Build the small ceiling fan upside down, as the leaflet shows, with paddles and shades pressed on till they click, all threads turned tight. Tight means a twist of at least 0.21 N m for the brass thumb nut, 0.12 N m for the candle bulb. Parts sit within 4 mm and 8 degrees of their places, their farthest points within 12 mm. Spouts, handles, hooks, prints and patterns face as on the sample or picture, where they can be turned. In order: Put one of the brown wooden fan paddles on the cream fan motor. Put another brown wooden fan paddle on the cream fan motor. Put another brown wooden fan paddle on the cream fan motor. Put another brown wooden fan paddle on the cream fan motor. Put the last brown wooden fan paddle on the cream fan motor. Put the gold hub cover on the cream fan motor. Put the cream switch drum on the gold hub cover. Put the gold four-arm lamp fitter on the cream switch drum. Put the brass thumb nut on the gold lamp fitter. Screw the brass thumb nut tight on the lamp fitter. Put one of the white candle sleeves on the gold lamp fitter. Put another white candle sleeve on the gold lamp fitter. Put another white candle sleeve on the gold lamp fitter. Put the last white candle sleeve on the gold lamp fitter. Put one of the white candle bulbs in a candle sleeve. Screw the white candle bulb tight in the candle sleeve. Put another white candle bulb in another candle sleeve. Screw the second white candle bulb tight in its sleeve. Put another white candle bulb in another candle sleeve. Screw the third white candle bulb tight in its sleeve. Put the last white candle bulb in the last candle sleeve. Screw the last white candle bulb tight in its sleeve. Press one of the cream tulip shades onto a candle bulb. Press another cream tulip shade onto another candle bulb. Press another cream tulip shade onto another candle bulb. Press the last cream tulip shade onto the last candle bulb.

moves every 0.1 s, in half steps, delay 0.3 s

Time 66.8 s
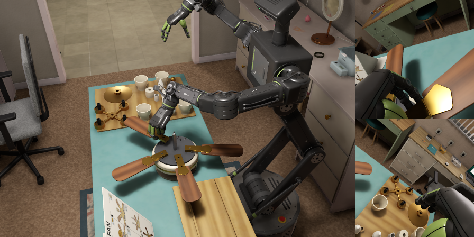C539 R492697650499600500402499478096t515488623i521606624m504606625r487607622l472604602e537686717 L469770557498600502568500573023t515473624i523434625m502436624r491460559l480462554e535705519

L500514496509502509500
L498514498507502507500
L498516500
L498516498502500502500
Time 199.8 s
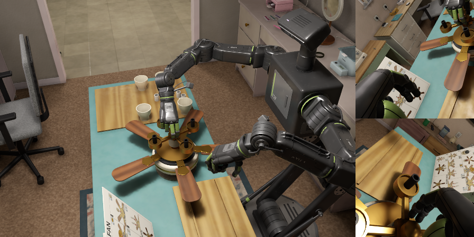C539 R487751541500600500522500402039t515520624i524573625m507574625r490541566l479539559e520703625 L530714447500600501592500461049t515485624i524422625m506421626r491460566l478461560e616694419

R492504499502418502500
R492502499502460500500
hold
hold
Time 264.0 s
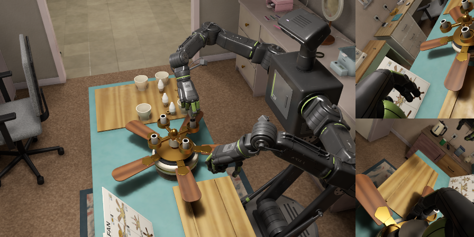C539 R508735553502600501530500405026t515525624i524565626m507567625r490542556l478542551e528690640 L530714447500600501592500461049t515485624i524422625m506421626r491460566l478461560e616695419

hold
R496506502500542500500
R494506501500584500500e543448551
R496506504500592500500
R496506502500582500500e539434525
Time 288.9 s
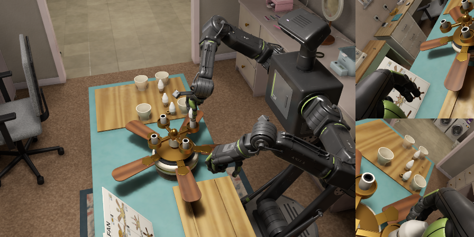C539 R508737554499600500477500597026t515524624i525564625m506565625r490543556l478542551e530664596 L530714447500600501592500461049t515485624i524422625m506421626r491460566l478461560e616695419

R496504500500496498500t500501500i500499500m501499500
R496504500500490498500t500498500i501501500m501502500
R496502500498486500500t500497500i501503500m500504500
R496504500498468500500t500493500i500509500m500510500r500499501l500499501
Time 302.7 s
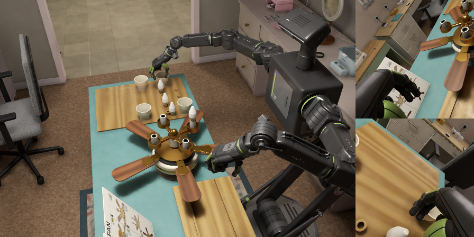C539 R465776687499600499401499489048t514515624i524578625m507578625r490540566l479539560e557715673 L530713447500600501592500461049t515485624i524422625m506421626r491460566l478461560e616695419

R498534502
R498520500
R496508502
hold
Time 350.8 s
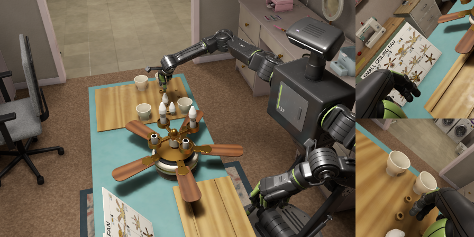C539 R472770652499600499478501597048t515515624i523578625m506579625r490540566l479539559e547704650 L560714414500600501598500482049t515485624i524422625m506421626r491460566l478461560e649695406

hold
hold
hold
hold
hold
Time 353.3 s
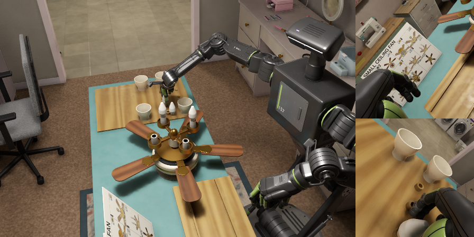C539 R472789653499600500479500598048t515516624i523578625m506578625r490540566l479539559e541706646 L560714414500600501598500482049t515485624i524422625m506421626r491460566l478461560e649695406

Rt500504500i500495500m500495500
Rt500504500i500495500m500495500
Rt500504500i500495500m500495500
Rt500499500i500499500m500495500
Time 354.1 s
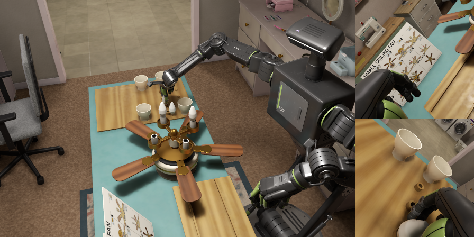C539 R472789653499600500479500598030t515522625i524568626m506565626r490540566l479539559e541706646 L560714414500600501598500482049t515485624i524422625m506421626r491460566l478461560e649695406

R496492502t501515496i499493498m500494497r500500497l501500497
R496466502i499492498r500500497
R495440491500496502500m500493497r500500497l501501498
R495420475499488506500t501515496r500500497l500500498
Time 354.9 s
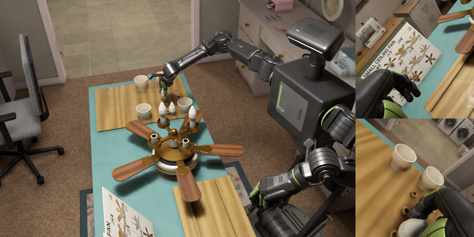C539 R472774649496600499473500596026t515525624i524567625m506566625r490540560l479540554e546705649 L559714414500600501598500482049t515485624i524422625m506421626r491460566l478461560e649695406

R496440425498466516500i498489497
R499444423498466514500r499501499l500501499
R501444424501464512500
R501446422501464512500
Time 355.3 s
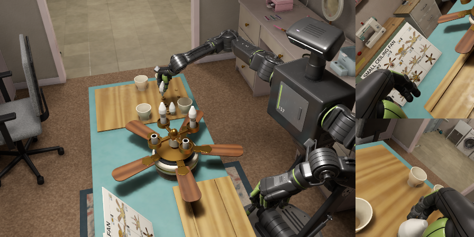C539 R472757634484599497451495587026t515525624i524567626m506566625r490541557l479541552e553706653 L560714414500600501598500482049t515485624i524422625m506421626r491460566l478461560e649695406

R503448422499464512500r500502499
R503450420499462510500
R505450420501462506500
R507450418501464506500
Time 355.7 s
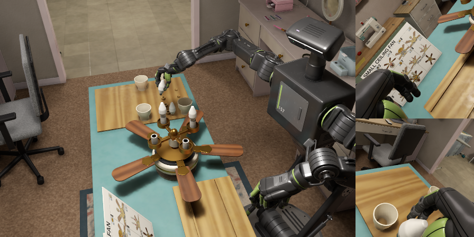C539 R472744617476597492431489571026t515525624i524567626m505566625r490541557l478542551e555706654 L560714414500600501598500482049t515485624i524422625m506421626r491460566l478461560e649695406

R509450419501464506500
R509448419502462504500
R511448419504462502500
R513448417504464502500
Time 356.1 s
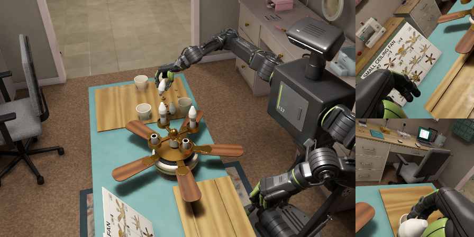C539 R474732599473595486415483549026t515525624i524567626m505566625r490543556l478542551e552705653 L559714414500600501598500482049t515485624i524422625m506421626r491460566l478461560e649695406

R515448417504464500500
R515448417504464500500
R517450417506464499500e474466477
R519450418506464497500e475458473
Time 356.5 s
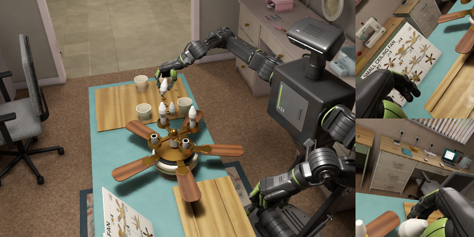C539 R478720580475595482405479523026t515525624i524567626m505566625r490543556l478542551e546701649 L559714414500600501598500482049t515485624i524422625m506421626r491460566l478461560e649695406

R519452418506466497500e474456467
R521458420508466497500
R523464420511466495500
R525472420511466493500
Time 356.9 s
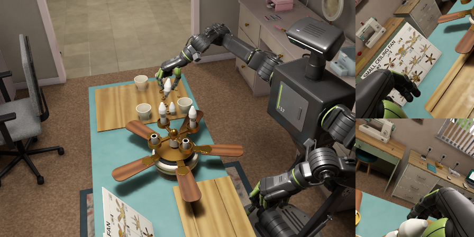C539 R483708562481596481402480495026t515525624i524567626m505566625r490543556l478542551e538692642 L559713414500600501598500482049t515485624i524422625m506421626r491460566l478461560e649695406

R525482420511468493500
R527494421513468493500e479464453
R527512423513468493500e479470451
R529534425515468494500e479480451
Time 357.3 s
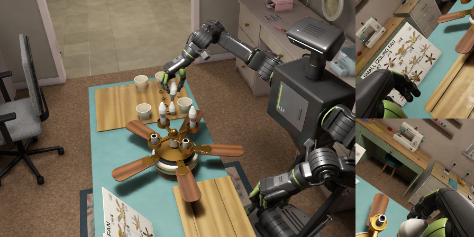C539 R490700542490599486407486466026t515525624i524567626m505566625r490543556l478542551e529682628 L560714414500600501598500482049t515485624i524422625m506421626r491460566l478461560e649695406

R524562434513472493500
R518586448511478495500
R512598465506484497500
R506602483502492496500
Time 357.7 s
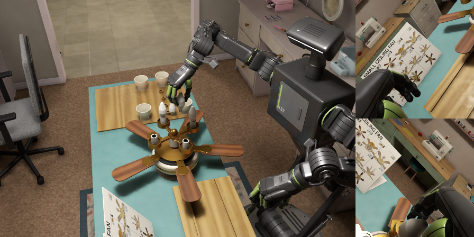C539 R497704528496600495416494447026t515525624i524567626m505566625r490543556l478542551e524678618 L560714414500600501598500482049t515485624i524422625m506421626r491460566l478461560e649695406

R501590494502496498500e494526503
R498564498t501520494i499488496m501491497e499512508
R498538500
R498516500
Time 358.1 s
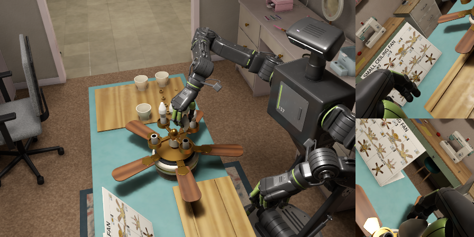C539 R500727521499600500421500438026t515525624i524567626m505566625r490543556l478542551e519685612 L559714414500600501598500482049t515485624i524422625m506421626r491460566l478461560e649695406

hold
hold
hold
hold
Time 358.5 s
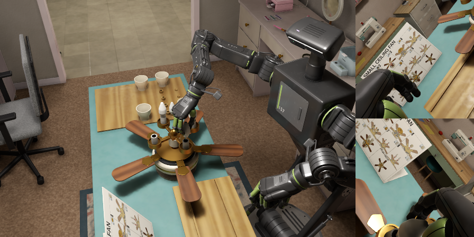C539 R500731521499600500421499438026t514525624i524566625m507566625r490543556l478542551e519686612 L560713414500600501598500482049t515485624i524422625m506421626r491460566l478461560e649695406

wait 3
R494508501498500500500t503521494
R494514501496500500500
R496516502
R496516500
R496514500
R496512502
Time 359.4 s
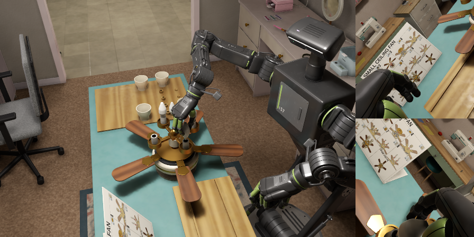C539 R500732521499600499421498438026t515525624i525566625m507566625r490543556l478542551e519687613 L560714414500600501598500482049t515485624i524422625m506421626r491460566l478461560e649695406

R496508502
hold
hold
R498504500500544500500
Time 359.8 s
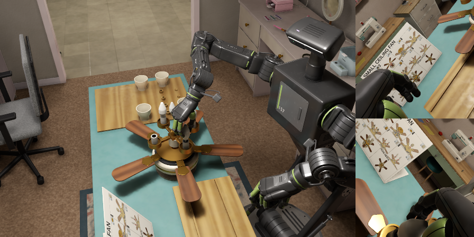C539 R499735521499600498421498438026t515525624i525566625m507566625r490543556l478542551e519688613 L559714414500600501598500482049t515485624i524422625m506421626r491460566l478461560e649695406

R498504500500586500500t504521494
R498502500500602500500e486462414
R498502500500606500500
R498502498502606502500e493468399
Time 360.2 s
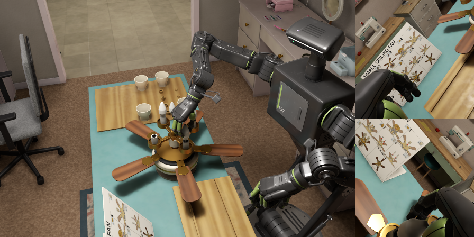C539 R499735521499600498414499449026t515526624i525566625m507566626r490543556l478542551e518688611 L559713414500600501598500482049t515485624i524422625m506421626r491460566l478461560e649695406

R498502498502604500500e512442397
R496502498502604500500e531418401
R496502498502606500500e543418402
R496502500500606500500e538444414
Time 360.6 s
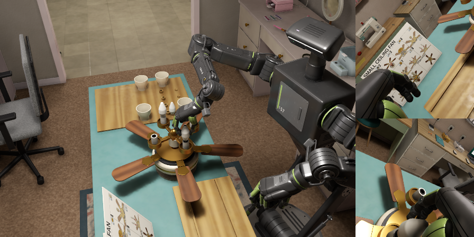C539 R500735521498600499403499523026t515525624i525566625m507566626r490543556l478542551e515682591 L560714414500600501598500482049t515485624i524422625m506421626r491460566l478461560e649695406

R494502499500600502500e530468429
R494502497500562500500
R494500497500522500500
hold
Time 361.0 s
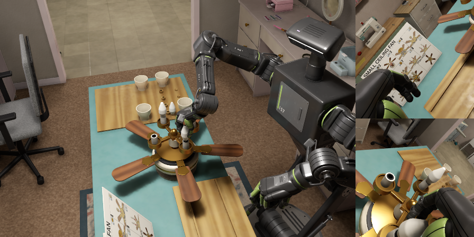C539 R500735521499600500447499585026t515525624i525566625m507566626r490543556l478542551e521668570 L560713414500600501598500482049t515485624i524422625m506421626r491460566l478461560e649695406

hold
R496502500500496500500t504516496i498491497m499493497
R494502499500492500500t501505499i499497499m500497499
R494502499500486500500t500499500i500501500m500501500
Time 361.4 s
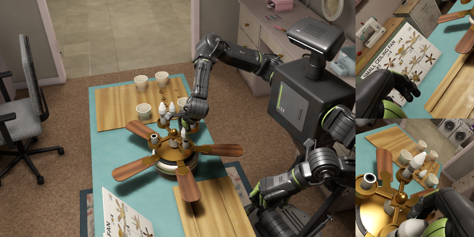C539 R500735521499600501472499596026t515525624i525566625m507566626r490543556l478542551e523668564 L559714414500600501598500482049t515485624i524422626m506421626r491460566l478461560e649695406

R494502499500476500500t499497500i500503500m501503500
R496502500498446500500t500495500i500505500m500505500e508470535
R496502502498414500500t500493500i500507500m500509500r500498504l501498502
R498502504500398500500t500496500i500505500m499507499r500499504l501497503
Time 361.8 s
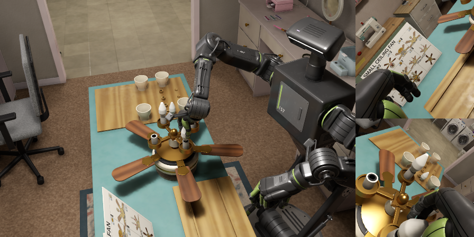C539 R500735521498600501465498594029t515524624i524568625m507567626r490543556l478542551e523667566 L560714414500600501598500482049t515485624i524422625m506421626r491460566l478461560e649695406

R498502502500396500500t500499500m500503499r500498507l500499504e504482587
R496502500500396498500l500499503
R496502502500396498500i499500500m500499500r500500503
R496504502500396500500r500500502l500500502e504518611
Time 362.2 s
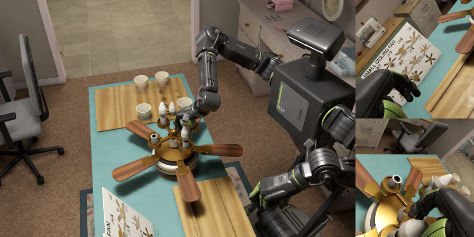C539 R499735521498600500422499562042t515518624i524574625m507575625r490541559l479540553e523664576 L560714414500600501598500482049t515485624i524422625m506421626r491460566l478461560e649695406

R496504502500398500500r500500502l501500502
R496504502500402498500r500500502e511532598
R496504502498408498500l501500502
R496502502498414500500r500500501
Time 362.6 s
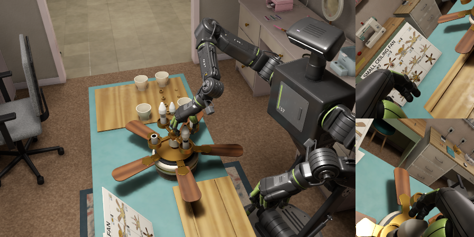C539 R500735521499600499402498479041t515519624i523575625m506575625r490541564l478539557e523668602 L559713414500600501598500482049t515485624i524422625m506421626r491460566l478461560e649695406

R494502501500422500500
R494502499500424498500l500500501
R494504499500424498500e489558523
R494504501500424500500e483572512
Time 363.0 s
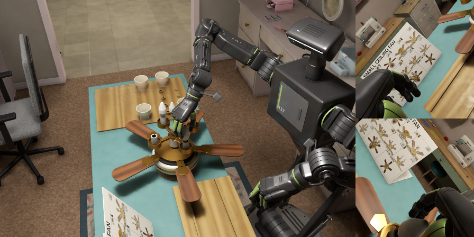C539 R500735521499600499431498427041t515519624i523575625m506575625r490541566l479539559e523675613 L560714414500600501598500482049t515485624i524422625m506421626r491460566l478461560e649695406

R494506503500420500500
R494504501500414500500
R496502500500406500500
R496504500500400500500
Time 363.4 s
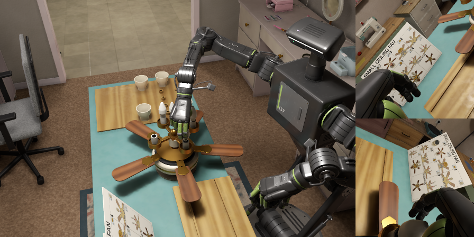C539 R500735521500600499481499402041t515519624i523575625m506575625r490540566l479539560e520687616 L560713414500600501598500482049t515485624i524422625m506421626r491460566l478461560e649695406

R496504500500396500500e478508427
R496504500500394500500
R496504500500396500500
R496504500502396502500e494494411
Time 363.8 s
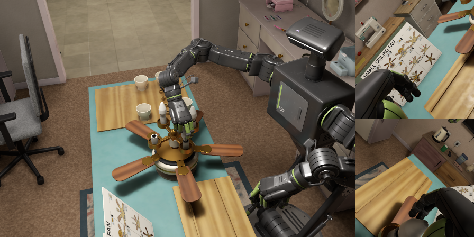C539 R500735521501600500556499417041t515519624i523575625m506575625r490540566l479539560e513696601 L560714414500600501598500482049t515485624i524422625m506421626r491460566l478461560e649695406

R494502501502396502500
R494502501502408502500e506474430
R496504500502416502500e514446445
R494504501502432502500e519432460
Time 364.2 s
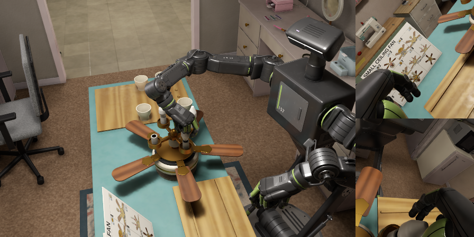C539 R500735521501600500596499472041t515519624i523575625m506575625r490540566l479539560e511696584 L559714414500600501598500482049t515485624i524422625m506421626r491460566l478461560e649695406

R494504501502466500500
hold
R492504501
R492504499500500500500
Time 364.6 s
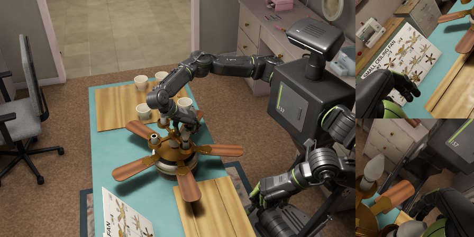C539 R500735521500600500594500533041t515519624i523575625m506575625r490540566l479539560e514688569 L560714414500600501598500482049t515485624i524422625m506421626r491460566l478461560e649695406

hold
Rt500505500i500496500m500496500
R494504499498504500500
R494504499498506500500t500505500i500495500m500496500
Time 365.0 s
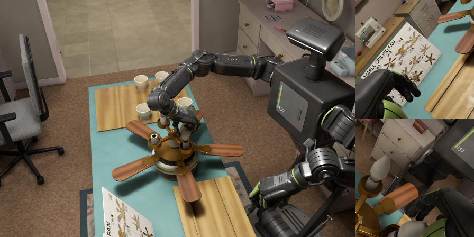C539 R500735521500600501593500537041t515519624i523575625m506575625r490540566l479539560e514688568 L559714414500600501598500482049t515485624i524422625m506421626r491460566l478461560e649695406

R494504499498506500500t500504500i500496500m500496500
Rt500499500i500496500m500496500
R494504501500502500500i500496500m500496500
R494504499500502500500i500495500m500496500
